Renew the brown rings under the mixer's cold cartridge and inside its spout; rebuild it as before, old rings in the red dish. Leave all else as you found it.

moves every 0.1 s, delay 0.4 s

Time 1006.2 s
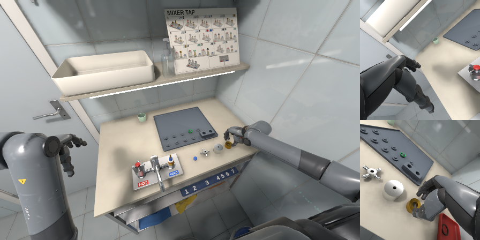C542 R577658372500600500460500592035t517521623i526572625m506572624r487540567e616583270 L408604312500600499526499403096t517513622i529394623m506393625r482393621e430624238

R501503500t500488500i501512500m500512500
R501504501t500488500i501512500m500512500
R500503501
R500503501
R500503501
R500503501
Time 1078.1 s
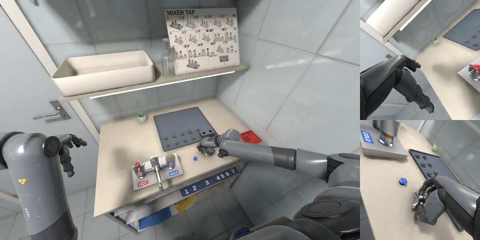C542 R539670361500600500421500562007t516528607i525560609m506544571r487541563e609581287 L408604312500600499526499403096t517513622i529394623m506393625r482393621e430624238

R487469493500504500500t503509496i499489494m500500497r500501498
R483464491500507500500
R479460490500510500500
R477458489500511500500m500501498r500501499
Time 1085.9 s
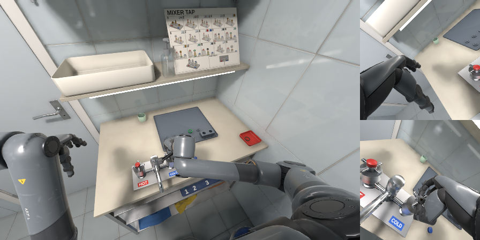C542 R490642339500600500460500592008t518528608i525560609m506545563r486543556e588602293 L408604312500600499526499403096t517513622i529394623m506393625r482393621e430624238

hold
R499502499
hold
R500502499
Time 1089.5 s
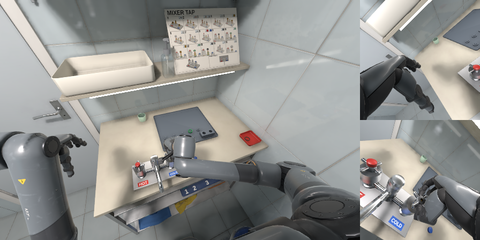C542 R490642340499600500460500592008t517528608i525560609m506545563r486543556e588602293 L408604312500600499526499403096t517513622i529394623m506393625r482393621e430624239

R498498499
hold
hold
hold
hold
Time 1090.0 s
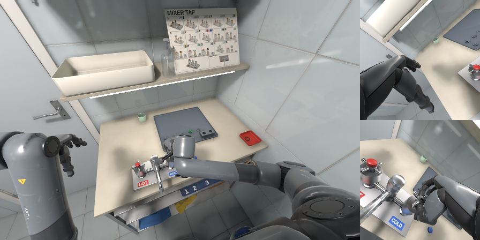C542 R490642339500600500460500592008t517528608i525560609m506545563r486543556e587602293 L408604312500600499526499403096t517513622i529394623m506393625r482393621e430624238

R499500500
R499500499
hold
R500500498
hold
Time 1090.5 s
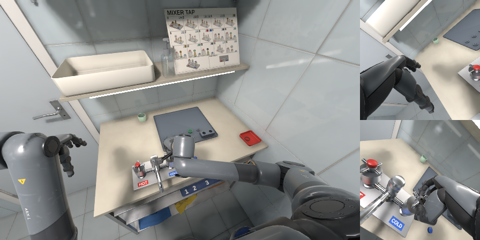C542 R490642339500600500460500592007t516528608i525560609m506545563r486543556e587602293 L408603312500600499526499403096t517513622i529394623m506393625r482393621e430624238

R501501499
Rt504508497
hold
R500501500
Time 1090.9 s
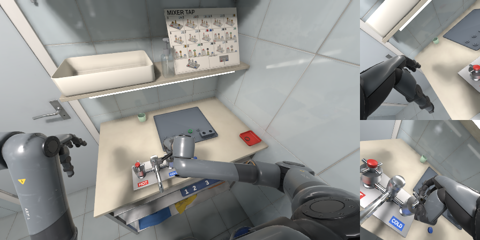C542 R490642339500600500460500592007t516529607i525560609m506545563r486543556e587602293 L408604312500600499526499403096t517513622i529394623m506393625r482393621e430624238

R499501500
hold
R499501499
hold
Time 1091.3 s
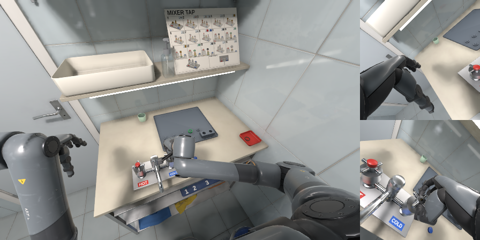C542 R490642339500600500460500592008t517528608i525560609m506545563r486543556e587602293 L408604312500600499526499403096t517513622i529394623m506393625r482393621e430624238

R499502498
hold
R500502499e501497502
R500503499
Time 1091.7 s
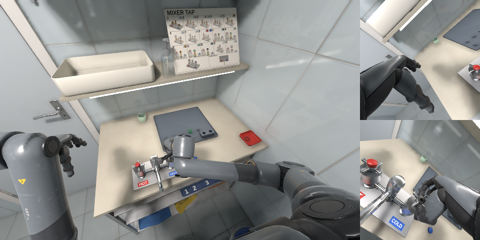C542 R490642339500600500460500592008t517528608i525560609m506545563r486543556e587602293 L408604312500600499526499403096t517513622i529394623m506393625r482393621e430624238

hold
hold
R500500500
R500498500
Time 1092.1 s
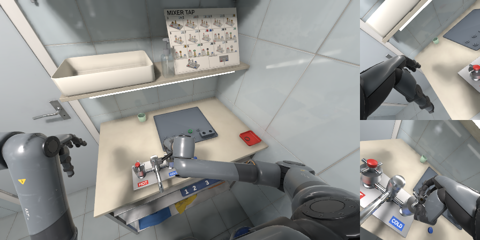C542 R490642339499600500460500592008t517528608i525560609m506545563r486543556e587601294 L408604312500600499526499403096t517513622i529394623m506393625r482393621e430624238

hold
hold
R500499501
hold
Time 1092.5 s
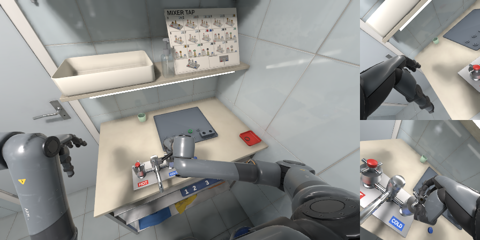C542 R490642339500600500460500592008t517528608i525560609m506545563r486543556e587601294 L408604312500600499526499403096t517513622i529394623m506393625r482393621e430624238

R499500500
hold
R499501499
R500501498
hold
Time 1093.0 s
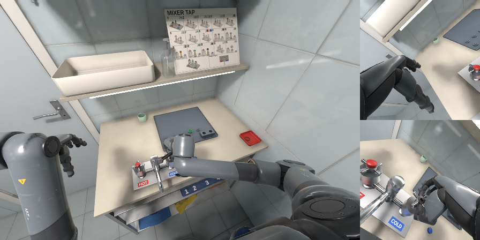C542 R490641340500600500460500592008t517528608i525560609m506545563r486543556e587601294 L408604312500600499526499403096t517513622i529394623m506393625r482393621e430624238

R501500499
R501500500
hold
R500501501
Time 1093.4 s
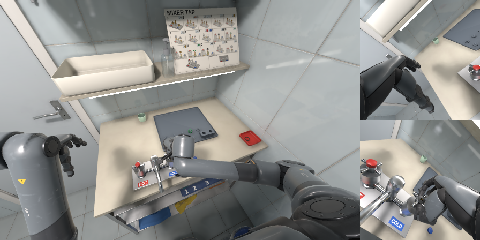C542 R490642339500600500460500592008t517528608i525560609m506545563r486543556e587601294 L408604312500600499526499403096t517513622i529394623m506393625r482393621e430624238

hold
R499501500
hold
R499501499
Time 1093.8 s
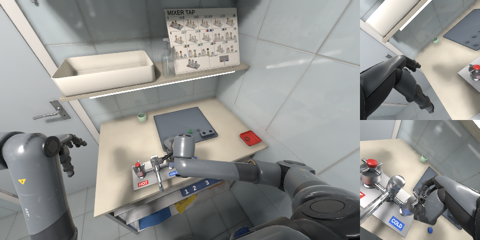C542 R490642340500600500460500592008t517528608i525560609m506545563r486543556e588601294 L408604312500600499526499403096t517513622i529394623m506393625r482393621e431624238

hold
R500502499
R500502500
R500503500
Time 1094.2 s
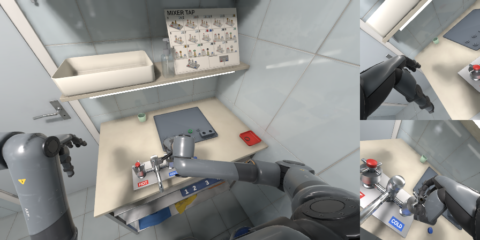C542 R490642340500600500460500592008t517528608i525560609m506545563r486543556e587601294 L408604312500600499526499403096t517513622i529394623m506393625r482393621e430624238

hold
hold
R501500499
R502498498
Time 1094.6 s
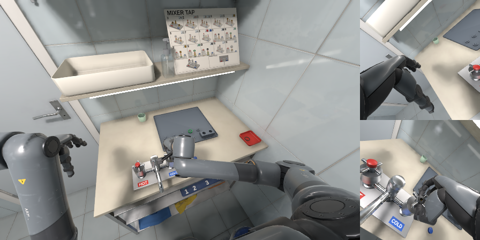C542 R490642340500600500460500592008t517528608i525560609m506545563r486543556e587602294 L408604312500600499526499403096t517513622i529394623m506393625r482393621e430624238

R502498499
hold
hold
R501499500
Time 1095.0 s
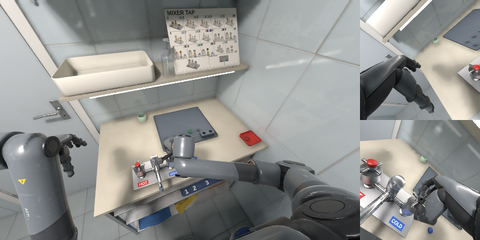C542 R490642339500600500460500592008t517528608i525560609m506545563r486543556e588601294 L408604312500600499526499403096t517513622i529394623m506393625r482393621e430624238

R500500500
R499500499
R499500498
R500500498
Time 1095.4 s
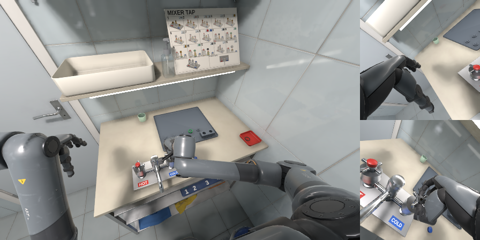C542 R490642339500600500460500592008t518528608i525560609m506545563r486543556e588601294 L408604312500600499526499403096t517513622i529394623m506393625r482393621e430624238

R501500498
hold
R502501499
R502501500
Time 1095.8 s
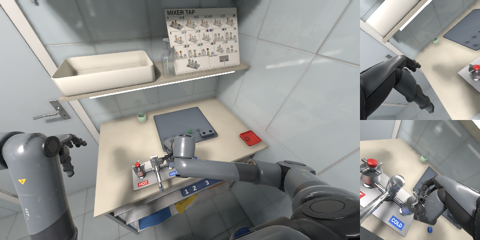C542 R490642339500600500460500592008t518528608i525560609m506545563r486543556e588601293 L408604312500600499526499403096t517513622i529394623m506393625r482393621e430624238

R501501500
R500501500
R499501499
hold
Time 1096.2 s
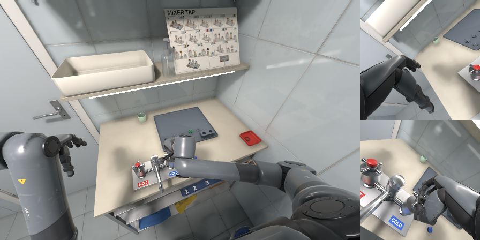C542 R491642339500600500460500592008t518528608i525560609m506545563r486543556e588601293 L408604312500600499526499403096t517513622i529394623m506393625r482393621e431624238

hold
R500502498
hold
R501503499
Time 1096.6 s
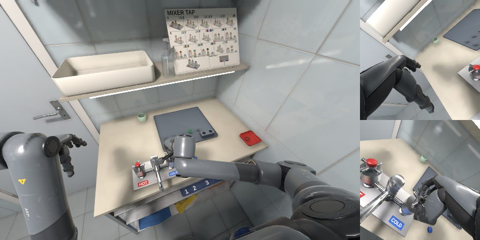C542 R490642339500600500460500592008t518528608i525560609m506545563r486543556e588601293 L408604312500600499526499403096t517513622i529394623m506393625r482393621e430624238

hold
hold
R500504499
hold
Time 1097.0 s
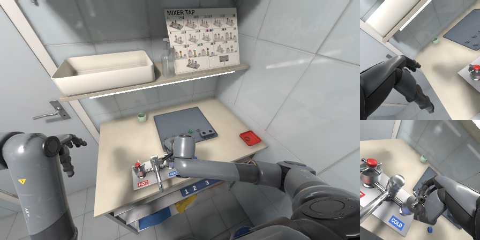C542 R490642339500600500460500592008t518528608i525560609m506545563r486543556e588602293 L408604312500600499526499403096t517513622i529394623m506393625r482393621e430624238

hold
hold
R500500499
R499498498
R499498499
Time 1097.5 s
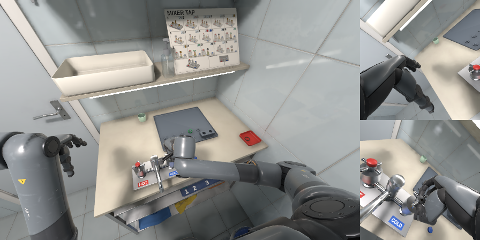C542 R490642340499600500460500592008t518528607i525560609m506545563r486543556e588602293 L408604312500600499526499403096t517513622i529394623m506393625r482393621e430624238

hold
hold
hold
R499500499
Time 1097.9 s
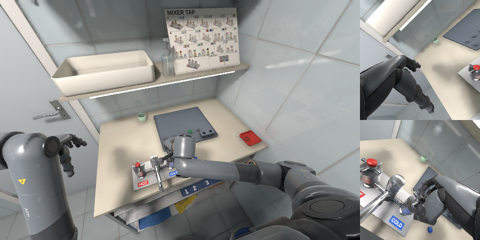C542 R490642339500600500460500592008t518528608i525560609m506545563r486543556e588602293 L408604312500600499526499403096t517513622i529394623m506393625r482393621e431624238

hold
R499500498
hold
R500500498
